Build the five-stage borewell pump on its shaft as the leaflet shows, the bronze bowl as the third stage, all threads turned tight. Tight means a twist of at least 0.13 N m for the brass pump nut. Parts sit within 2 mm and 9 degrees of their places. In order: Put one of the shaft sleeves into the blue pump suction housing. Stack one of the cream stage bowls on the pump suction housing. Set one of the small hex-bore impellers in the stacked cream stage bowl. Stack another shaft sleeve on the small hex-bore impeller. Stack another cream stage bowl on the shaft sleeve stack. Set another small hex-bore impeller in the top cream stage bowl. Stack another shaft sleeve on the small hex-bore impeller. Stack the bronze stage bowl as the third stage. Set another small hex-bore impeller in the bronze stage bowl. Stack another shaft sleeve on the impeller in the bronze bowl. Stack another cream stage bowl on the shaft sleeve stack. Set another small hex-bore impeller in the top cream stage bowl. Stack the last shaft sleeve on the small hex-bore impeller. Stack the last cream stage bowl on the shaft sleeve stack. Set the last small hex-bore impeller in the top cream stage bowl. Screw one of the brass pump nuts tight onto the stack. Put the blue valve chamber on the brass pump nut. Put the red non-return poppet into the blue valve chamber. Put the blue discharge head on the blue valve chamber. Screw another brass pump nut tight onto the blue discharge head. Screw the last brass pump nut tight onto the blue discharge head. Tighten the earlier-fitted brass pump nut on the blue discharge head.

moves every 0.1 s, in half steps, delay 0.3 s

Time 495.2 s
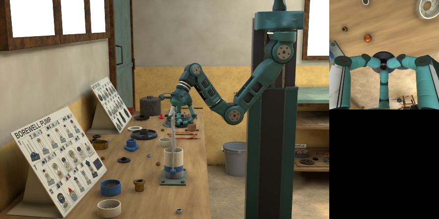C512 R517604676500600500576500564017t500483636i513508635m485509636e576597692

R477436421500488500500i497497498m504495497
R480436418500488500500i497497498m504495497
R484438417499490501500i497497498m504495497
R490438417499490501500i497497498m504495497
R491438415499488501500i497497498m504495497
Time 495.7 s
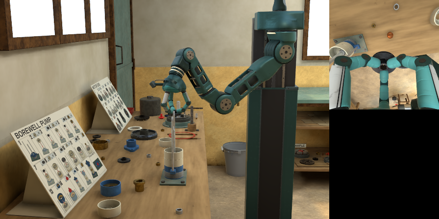C512 R509586654500600500569500572017t500483636i513508636m485509636e562582679

R494440415499488501500i497497498m504495497
R498440414500490500500i497497498m504495497
R501444411500490500500i497497498m504495497
R504450408499488501500i497497498m504495497
R507486425499492501500t500505497i496496497m505494496
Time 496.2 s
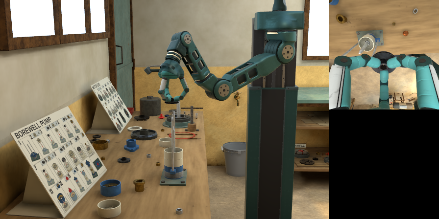C512 R507570631500600500561500579017t500483636i513508636m485509636e556564664

R505544458i495496496m506494495
R501586484t500506497i494495496m507493495
R499598496499502501500i495495496m507493495
R500590500t500504497i498497498m504495496
R501574501i498497498m504495496
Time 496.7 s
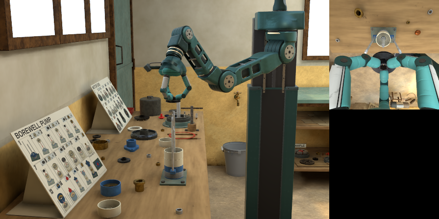C512 R508569612500600500556500583017t500483636i513508635m485508636e558554653

R501548501i498497498m504495496
R500520500t500504498i497497498m504495497
Ri497497498m504494497
R500500500i497497498m504494497
Ri497497498m504494497
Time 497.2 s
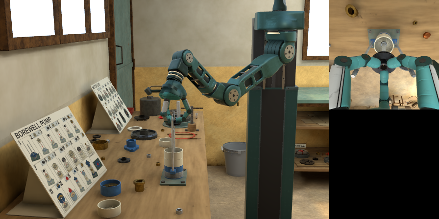C512 R508588612500600500557500582017t500483635i514508635m485509636e563569656

R501500501500496500500i498497498m504494497
R501500501500490500500i498497498m504494496
R500502500500488500500i498497498m504494496
R500502500500486500500i498497498m504494496
R500504500500488500500i498497498m504494496
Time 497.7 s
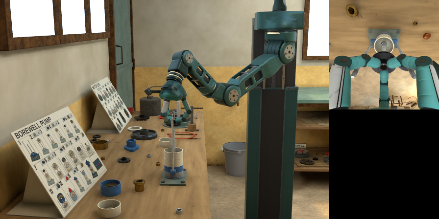C512 R508588612500600500555500584017t500483636i514508636m485509636e563569656

R500506500i497497498m504494496
R500508500i497497498m504494496
R500510500t500505497i497496498m504494496
R501510501i497496498m505494496
R501510501i497496498m505494496
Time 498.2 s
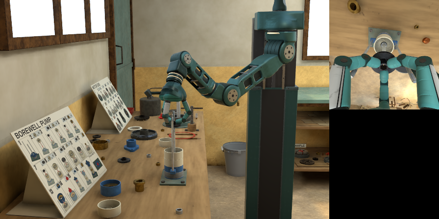C512 R508589612500600500547500588017t500483636i514508635m485508636e563569656

R500510500i497496497m505493496
R500510500i496496497m505493496
R500510500i496496497m505493496
R500510500i496496498m505493496
R500506500t500506497i496496497m505493495
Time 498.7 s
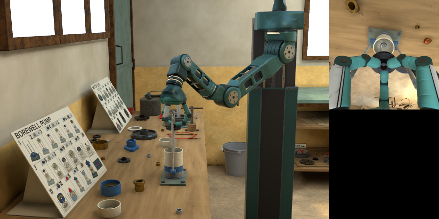C512 R508592612500600500547500588017t500483636i514508635m485508636e563571657

Ri496496497m506493495
Ri496496497m506493495
Ri496496497m506493495
Ri496496497m506493495
R500516500i496496497m506493495
R500540500i496496497m506493495
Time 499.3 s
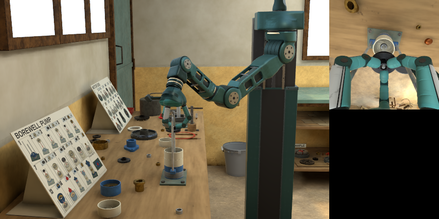C512 R508594612500600500547500588016t500483636i513508636m485509636e564572657

R501560501i496496497m506493495
R500570500i496495497m506492495
R500566500t500505497i496495497m506492495
R501552501t500506496i496495496m506492494
R501532501i496495496m506492494
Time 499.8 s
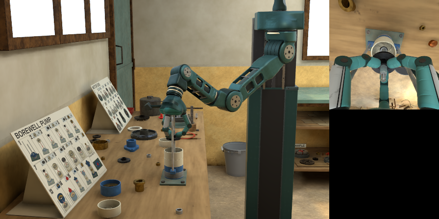C512 R508604612500600500547500588016t500483636i513508636m485508636e566575658

Ri496495497m506492495
R500502500t500505497i496495497m506492495
Ri496495497m506492495
Ri496495497m506492495
Rt500503498i498497498m503496497
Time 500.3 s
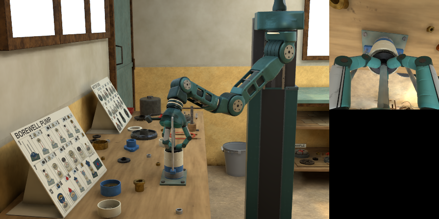C512 R508614612500600500547500588016t500483636i513508635m485508636e569580660

R500496500t500501500i499500500m501500500
Rt500499500i501500500m499500500
R500496500t500498500i502501500m499501500
R500478500t500498499m498501499
R500446500t500497499i503502499m498501499
R500418500t500494500i506504500m494503500
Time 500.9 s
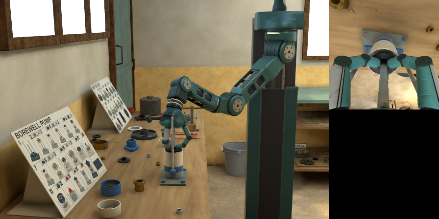C512 R508613612500600500547500588019t500482636i514508636m484509636e568580660

R501402501m495503501
R500394500i505503501
R500394500
R500394500
R500392503
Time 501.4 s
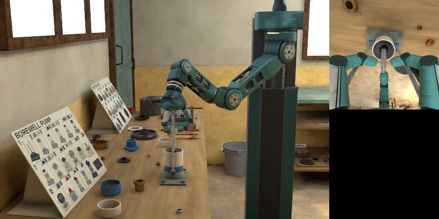C512 R508594612499600500547501588031t500476636i520512636m479512636e565573658

R490402521501504499500
R476420550501512499500
R465450572500516500500
R460486587500518500500
R461526585500518500500
